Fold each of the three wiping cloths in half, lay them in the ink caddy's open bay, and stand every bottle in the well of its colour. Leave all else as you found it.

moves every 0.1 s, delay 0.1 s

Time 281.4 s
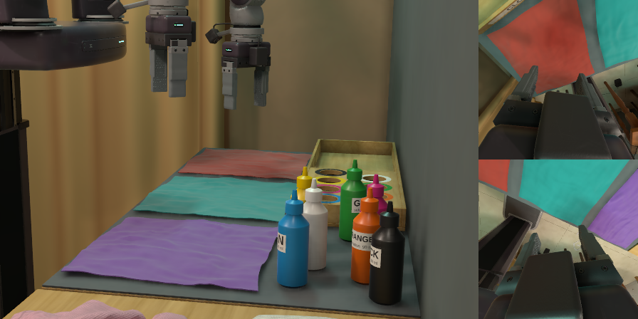C512 R468541559499600499549499413075e436422570 L501555618500600500425500434074e467440640

R519514530501484499500 L502504517500516500500
R520514530501484499497 L502504518500516500497
R520513530501484499500 L503505518500515500500
R519513530500483499497 L503505517500516500497
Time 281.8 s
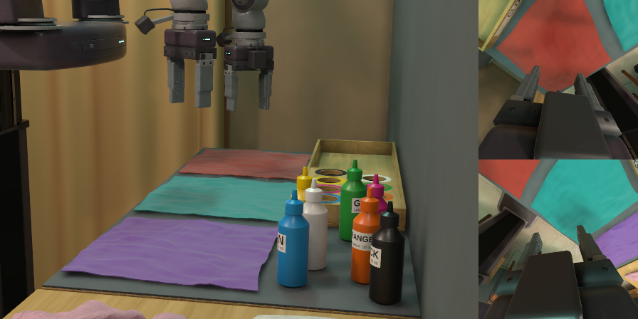C512 R476547571500600500568500427069e445427576 L502557625500600499411500454068e469441644

R519514530500483499500 L502505518501516500500
R519514530501484500497 L502505518501516499497
R520513530501484500500 L502505517500516499500
R520513530501483499497 L503505517500516500497
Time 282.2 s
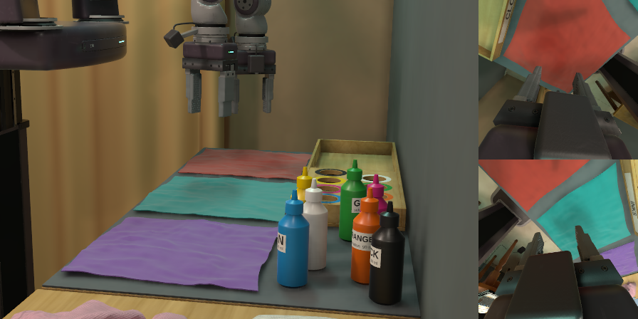C512 R485554584499600500584500445063e453433583 L503560632500600500403500477062e472442647

R520513529501483499500 L503505517500516500500
R520513529500484499497 L502505517500516500497
R519513529500484499500 L502505517500516500500
R519513529501484499500 L502505517500515500500
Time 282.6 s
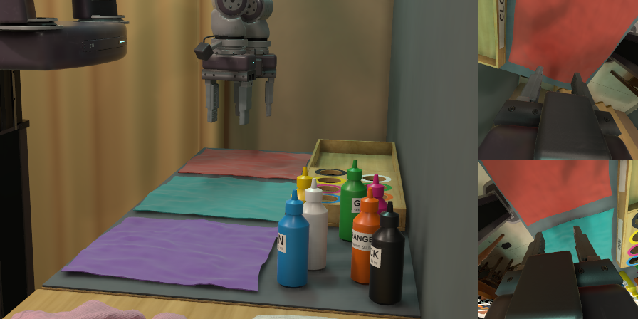C512 R493560597500600499594500467057e459441591 L505562640500600500400500501056e474443651

R515510522501488499500 L502503513500512500500
R510506514501492500500 L501502508501508499500
R504503507 L499500504501504499500
R500500502500499499500
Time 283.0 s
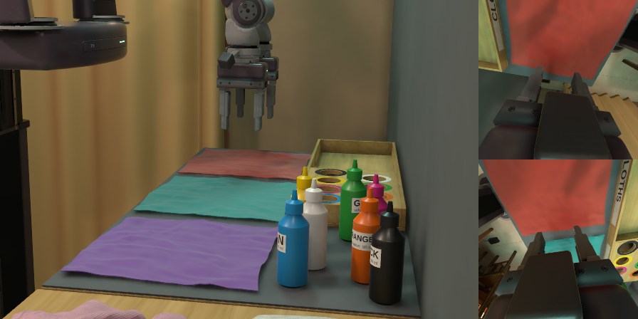C512 R499564605499600500599501483057e463447597 L506564645500600500401500516056e476444655

hold
hold
hold
hold
hold
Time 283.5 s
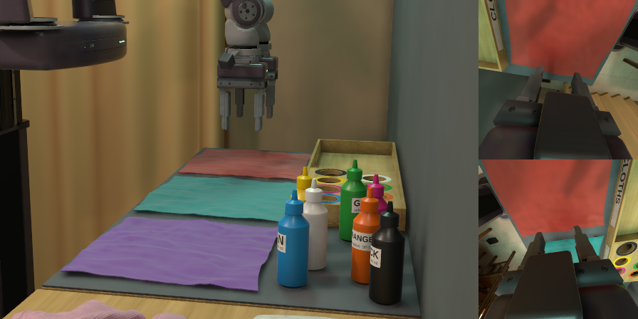C512 R499564605500600500599500483057e463447598 L506564645501600500401500517056e476444655

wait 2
R499508500 L499508500
R499519500 L500519500
R499529500 L500529500
R499534500501499500500 L500534500500500501500
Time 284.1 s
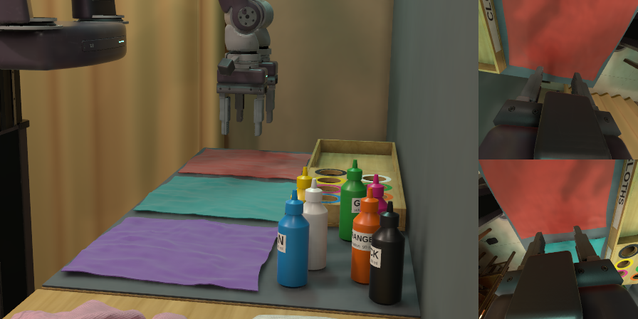C512 R499568605500600500599500483057e464450598 L506568645500600500401500517056e478447654

R499532500 L500532500
R499525500500500500500 L499525501
R498518500 L499518500
R498513500 L498513500
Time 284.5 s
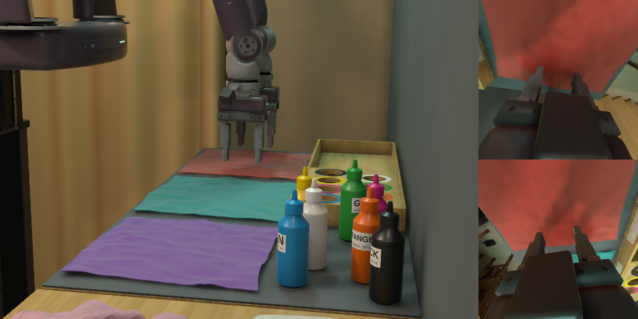C512 R499581605500600500599500484057e469461599 L506581645499600500401499517056e483459653

R499509500 L499509500
R499506500 L499506500
R499503500 L499503500
R499502500500500500497
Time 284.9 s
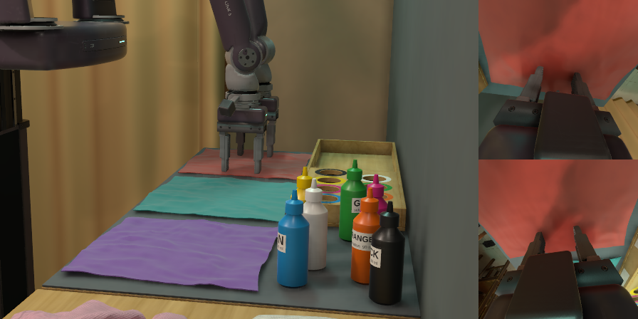C512 R499586606500600500599500484056e470465599 L506586645499600500401499517056e484463652

L499501500
hold
L499501500500500500497
hold
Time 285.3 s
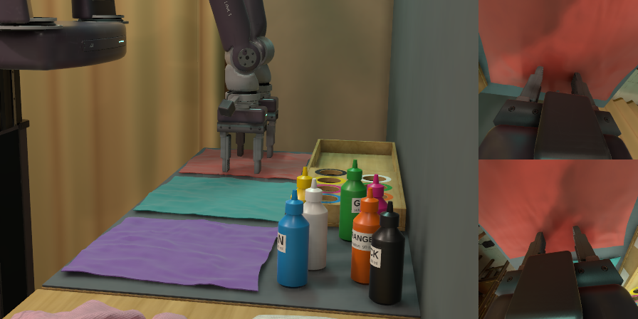C512 R499586606500600500599500484054e470466599 L506586645500600500401500517056e484463652

L499501500500500501490
hold
L498501500500500500509
hold
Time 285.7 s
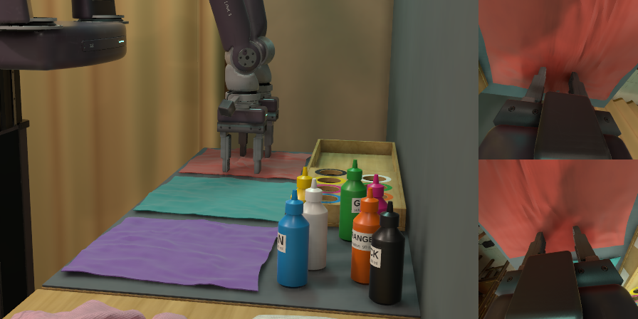C512 R499586606500600500599500484054e470466599 L507586645500600500401500517046e484463652

hold
hold
R498502500500500500490 L500501500500500501490
R498502500500500500490 L500501500500500500490
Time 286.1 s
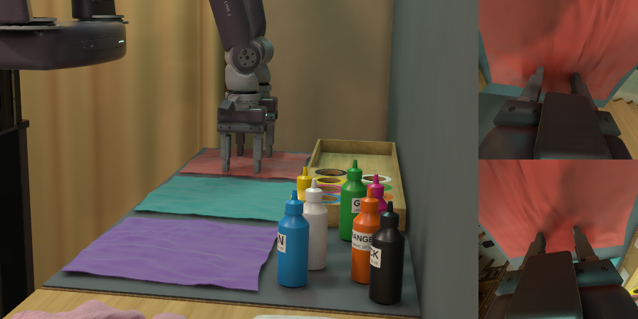C512 R499586606500600500599500484052e470466599 L506586645500600500401500517054e484463652

R499502500
hold
L498501500500500501500
R499502500501500500492 L498501500500500501492
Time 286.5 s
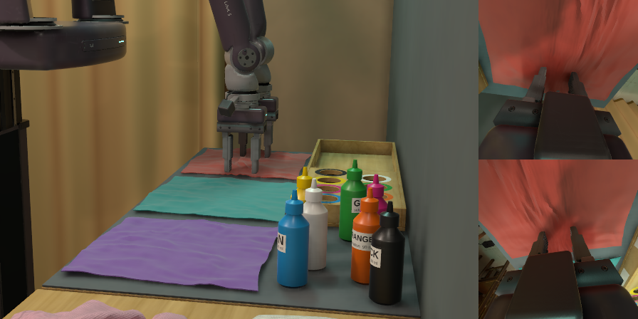C512 R499586606500600500599500484045e470466600 L506586645500600500401500517045e484463652

hold
hold
hold
R498502500500500501490 L498501500500500500491
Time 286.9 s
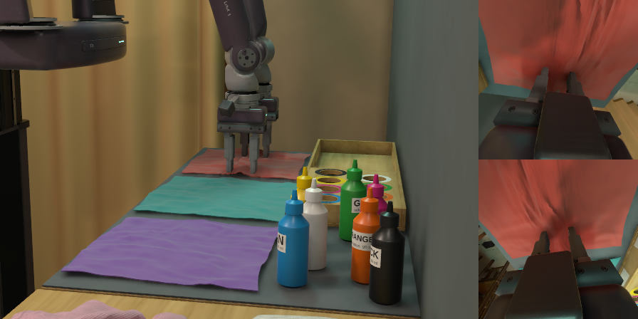C512 R499586606500600501599500484038e470466599 L507586645500600500401500517038e484463652

R498502500500500501490 L498501500500500500490
hold
R498502500500500500500 L499501500500500501503
R498502500500500500492 L499501500500500501493
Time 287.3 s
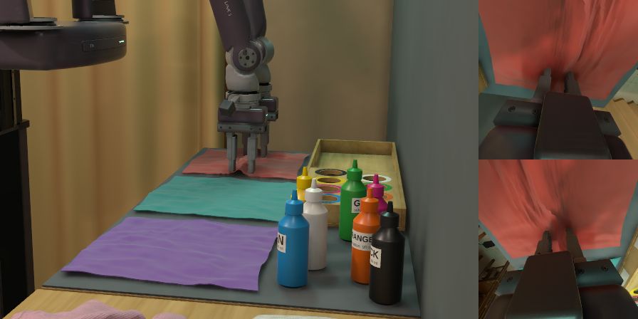C512 R499586606500600500599500483029e470466599 L506586645500600500401500517029e484463652

L499501500500500500490
hold
hold
R498502500500500500490 L498501500500500500492
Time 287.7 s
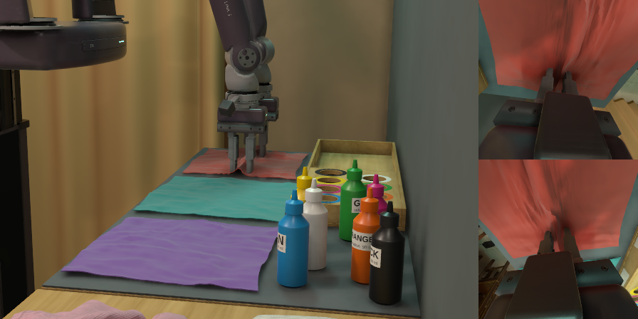C512 R499586606500600500599500483023e470466599 L507586645500600500401500517021e484463652

R498502500500500500490
hold
R499502500500500501495 L498501500500499501494
hold
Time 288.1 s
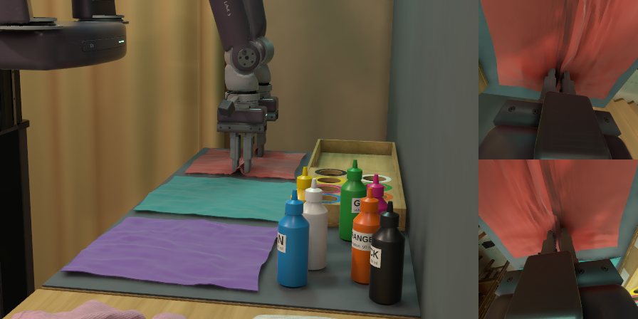C512 R499586606500600500599500483009e470466599 L506586645500600500401500517007e484463652

hold
hold
R498502500500500500495 L499501500500500500495
hold
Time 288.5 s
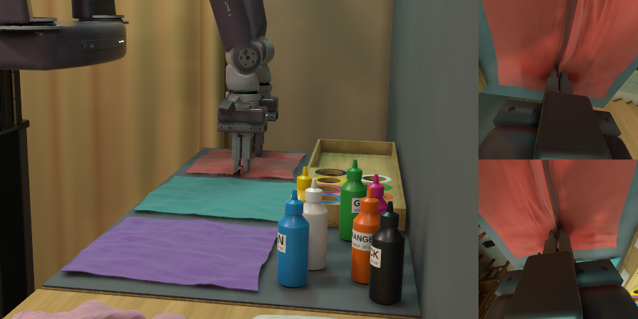C512 R499586606500600500599500483002e470466599 L506586645500600500401500516002e484463652

hold
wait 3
R498497500 L499496500
R498492500 L499491500
R499484500 L499483500
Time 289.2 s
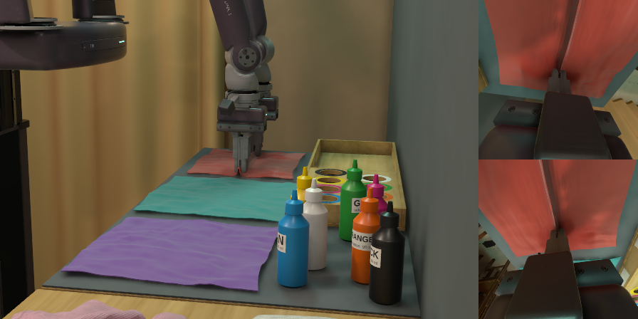C512 R499585606500600500599500483002e470465600 L506585645500600500401500516002e484462652

R499478499 L498478500
R499475499 L498476500
R499476500 L499476500
R500476500 L500476500
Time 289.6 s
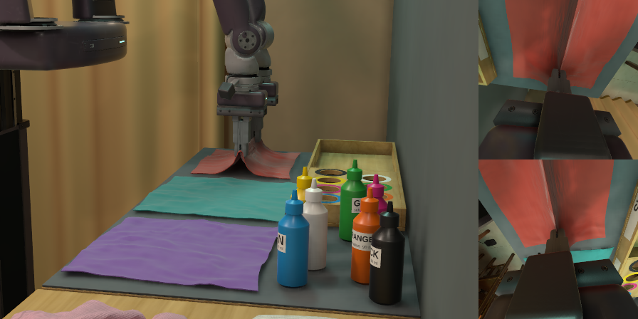C512 R499576606500600500599500483002e468458599 L506576645500600499401500516002e482455653

R499477500 L500477500
R499477500 L499477500
R499476500 L499476500
R500476499 L500475500
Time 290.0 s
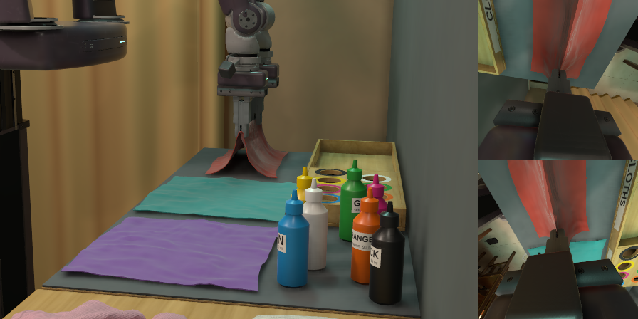C512 R499566606500600500599500483002e464450598 L506566645500600499401500516002e478447655

R500476499500500500500 L501476500
R504476498500500498500 L503476498500500498500
R507476497499500497500 L506476497500500497500
R510476495499500496500 L510476496500500496500
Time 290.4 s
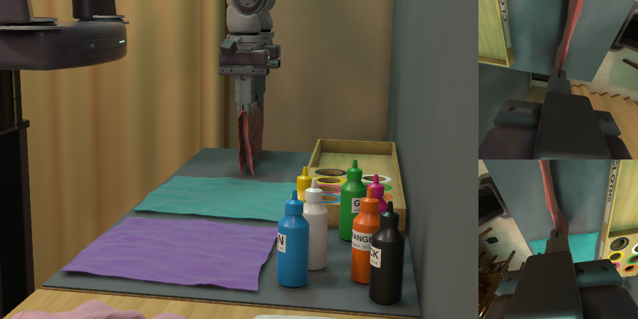C512 R501556605502600500599498483002e460443597 L508556644502600499401502516002e473439656

R512476495499500495500 L511477496499500495500
R511481496499500496500 L510481496499500496500
R507488497 L506487497500500497500
R503494498500500498500 L503494499
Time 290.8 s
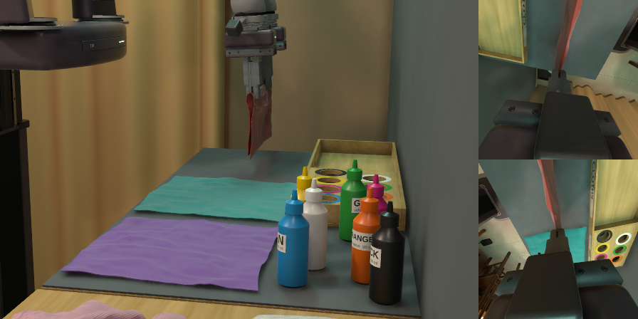C512 R505547603507600499598493483002e457437595 L512547643507600498402508516002e469434657

R500497499
R499499500 L499499500
hold
hold
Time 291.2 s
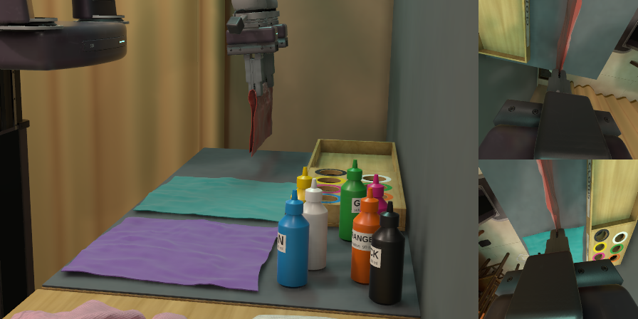C512 R506546603509600499598491483002e456437595 L513546642508600499402508516002e468433657

hold
hold
hold
hold
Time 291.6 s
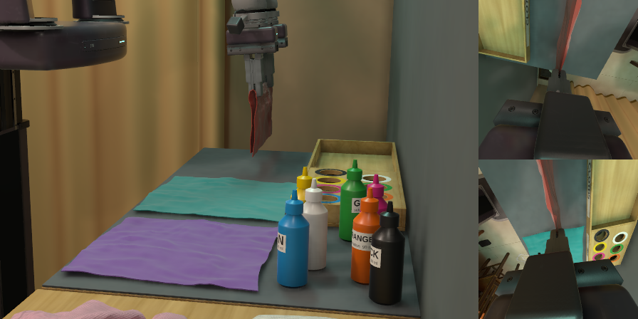C512 R506546603509600499598491483002e456437595 L513546643508600499402508516002e468433657

hold
hold
hold
hold
hold
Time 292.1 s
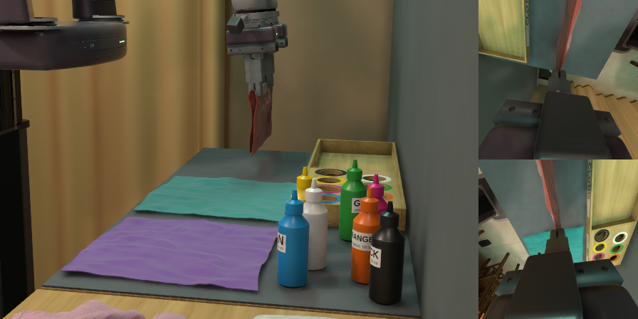C512 R506546603509600499598491483002e456437595 L513546643508600499402508516002e468433657

hold
R508498497499500498500 L508497497499500497500
R518496494499500495500 L519496494499500494500
R529495491499500491500 L530495491499500491500
R537495489498500488500 L536495489498500489500
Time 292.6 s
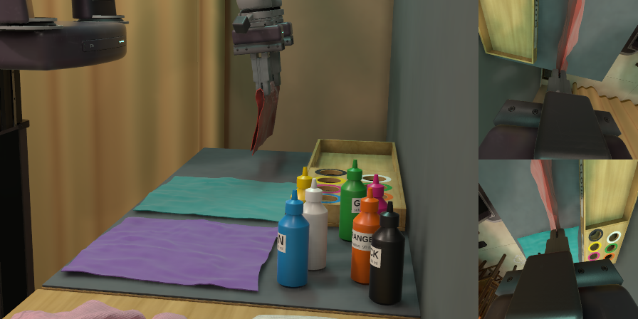C512 R511545602513599498598487484002e457437594 L518546641514599498402514516002e469434657

R539495488498500488500 L539495488498500488500
R538495488498500488500 L538496488498500488500
R536497489498500489500 L536496489498500489500
R535498490498500489500 L535497490498500489500
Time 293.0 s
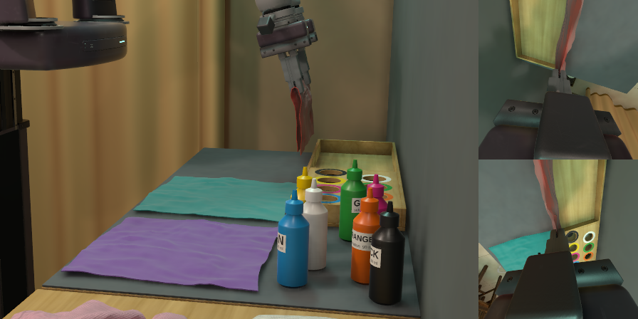C512 R528544597529596496594470484002e460441593 L535544636529596495406529516002e472438655

R534498491498500490500 L534498491498500490500
R533499492498500491500 L533499491498500490500
R532501492498500491500 L532501492498500491500
R530504492499500491500 L531504492498500491500
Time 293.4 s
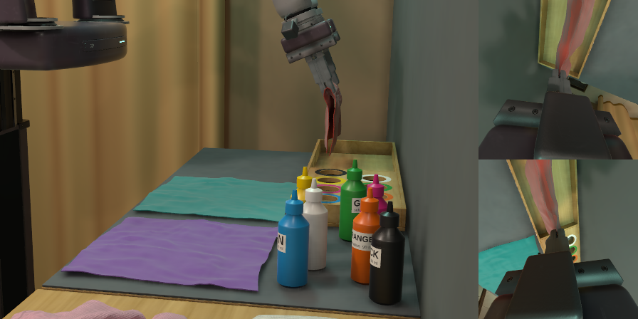C512 R543544593541591493590458485002e465447591 L550544632542591493411542515002e476444654

R529507493499500492500 L529507493499500492500
R527509494499500492500 L528508493499500492500
R525510495499500493500 L525509494499500493500
R522509496499500495500 L522509496499500495500
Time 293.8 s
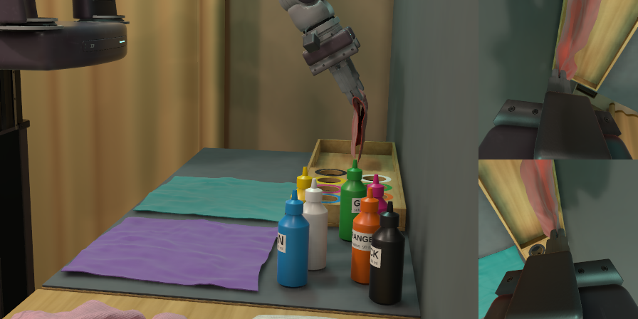C512 R556548590551586492584448486002e470456590 L562548629551586492416552514002e481452652

R519509496499500496500 L519508496499500496500
R517509497499500497500 L517509497499500497500
R515510497500501497500 L515509497499500497500
R512510498 L512509498
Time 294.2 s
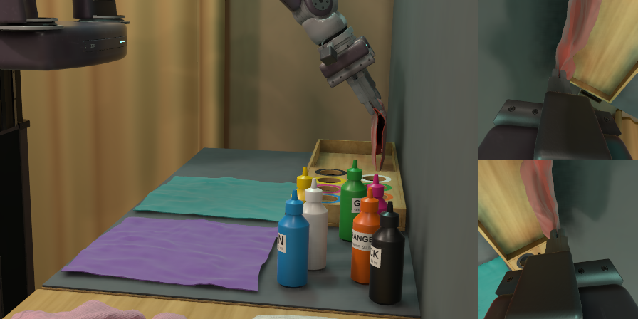C512 R564552589555583491582444487002e474465590 L571552628555583491418556514002e485462652

R508507498500500498500 L508507499500500498500
R504504499 L505504499
R501501500
hold
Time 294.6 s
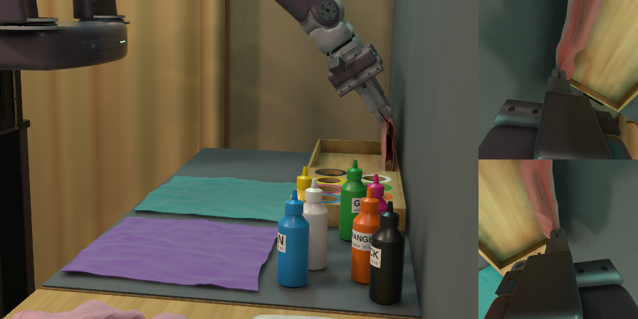C512 R568555588557582491581443486002e476471589 L575555627556582490419557514002e487468651

L498499500
hold
hold
hold
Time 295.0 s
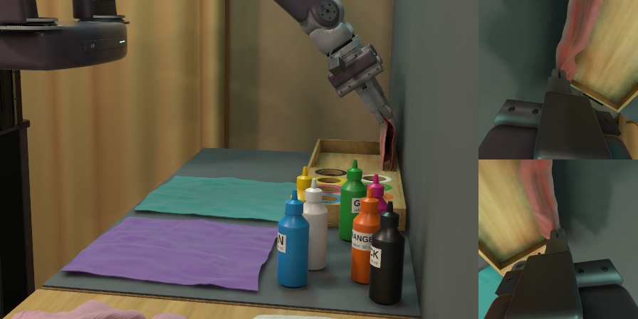C512 R568555588557582491581443486002e476472589 L575555627556582490419557514002e487468651

hold
hold
R498498501 L498499501
hold
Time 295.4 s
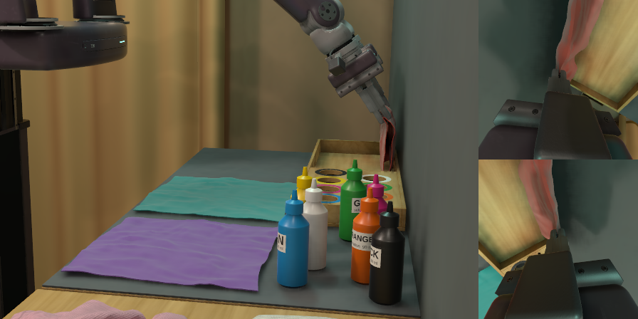C512 R568555588557582491581443486002e476472589 L575555627556582490419557514002e487468651

R498499500 L498499500
hold
hold
hold
hold
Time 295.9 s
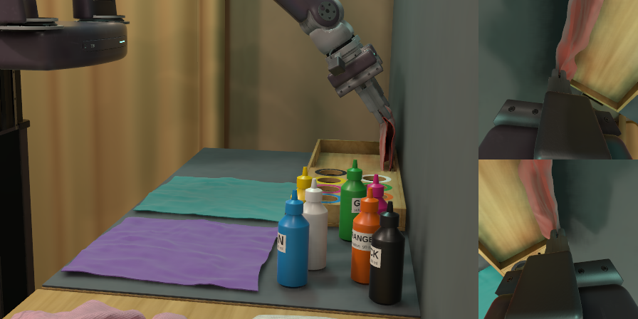C512 R568555588556582491581443486002e476472589 L575555627556582490419557514002e487468651

hold
hold
R495501501 L495501501
R491503501 L491503501
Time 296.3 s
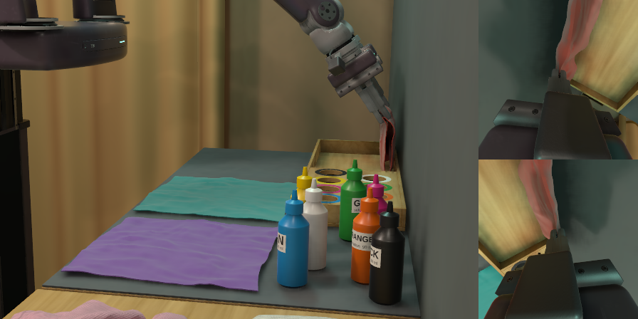C512 R568555588557582491581443486002e476472589 L575555627556582490419557514002e487468651

R488506502 L488506502
R486508503 L486508502
R484511503 L484511502
R485511502 L484511503
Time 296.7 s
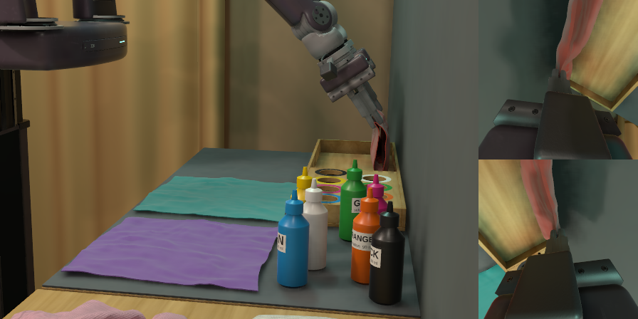C512 R564558589557582491581443486002e474470590 L571558628557582490419557514002e486467651

R485512502 L485511503
R485512502 L486512502
R486512502 L486513502
R486512502 L486513502
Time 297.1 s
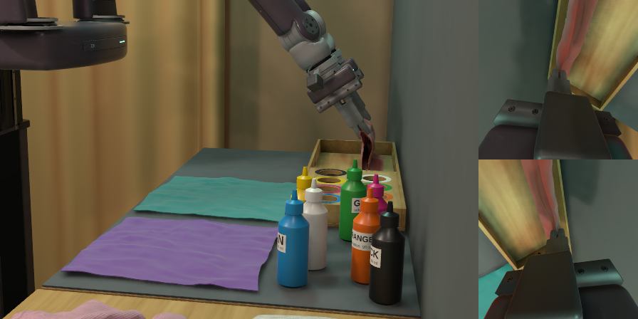C512 R558564590557582491581443486002e472471590 L565563629556582490419557514002e484469651

R486513503 L486512502
R486513503 L486512503
R486513502 L486512503
R486512502 L486513502
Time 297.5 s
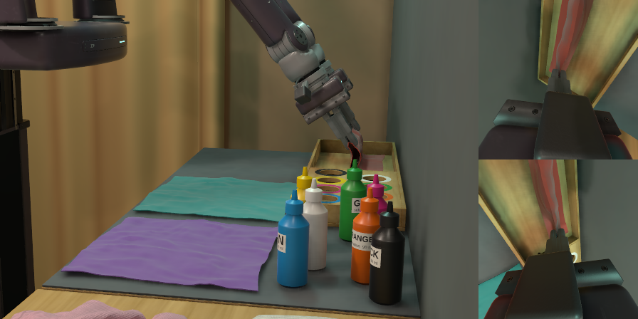C512 R553569591557582491581443486002e469475591 L560569630556582490419557514002e480473652

R486513502 L486513502
R487512502 L486513502
R487512502 L487513502
R487512502 L488512502
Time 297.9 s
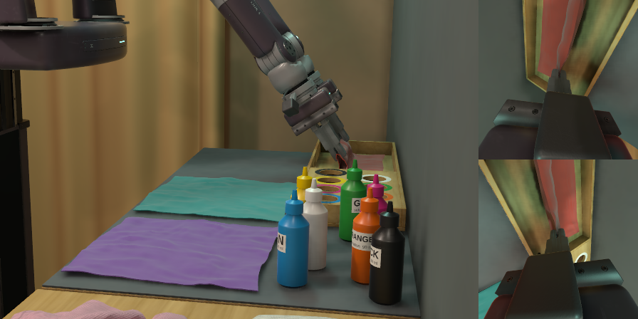C512 R548575592557582491581443486002e465480591 L554575631556582490419557514002e475479653

R490510501 L490509502
R493506501 L493506502
R495503501 L496502501
R498500500 L498500500
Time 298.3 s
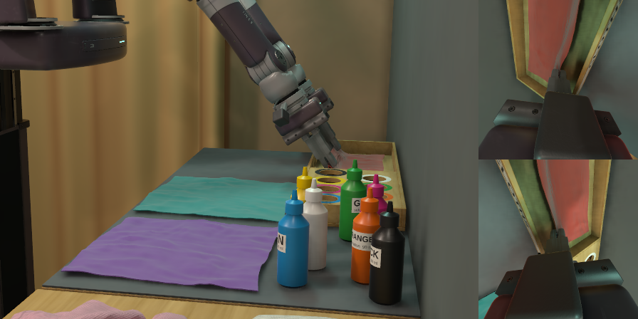C512 R544579592557582491581443486002e461484592 L550579631557582490419557514002e471483654

hold
hold
R501498500500500500512 L501498500500500500512
R502496500 L502496500
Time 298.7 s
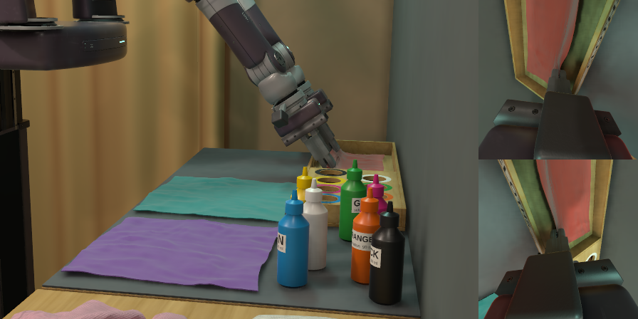C512 R543580592557582491581443486005e461484592 L550580631556582490419557514005e471483654

R500494500 L501494500
R497492500 L497493501
R492489501 L492488501
R489484502 L488484502
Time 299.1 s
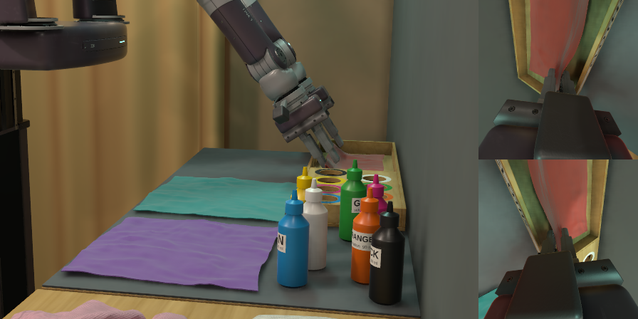C512 R544578592557582491581443486014e461482592 L550578631556582490419557514014e472481654

R486480502500500500503 L486480502500500500503
R484479502500500501508 L484479502500500501508
R481477501500500504500 L481477501501500504500
R477475500501500507508 L478475500501500507509
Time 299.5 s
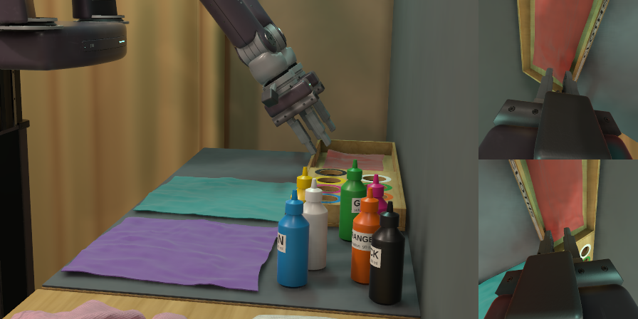C512 R538569593556582491581443486022e457474592 L544569632556583490419556514022e467474656

R473472498502500511500 L473472498502500511500
R470471497502500514505 L469471498503500513504
R473476497502500512500 L473476498502500512500
R480484498502500509500 L480484499501500509500
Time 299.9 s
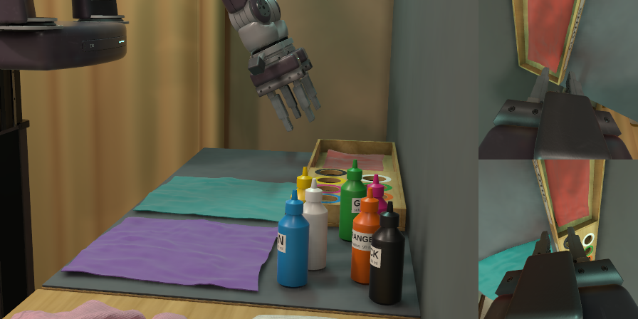C512 R527558592542590493589457485035e459454591 L533558632543590493411543515035e469453653

R489492500 L488492499501500505500
R495497501500500502500
L498500500500500501500
hold
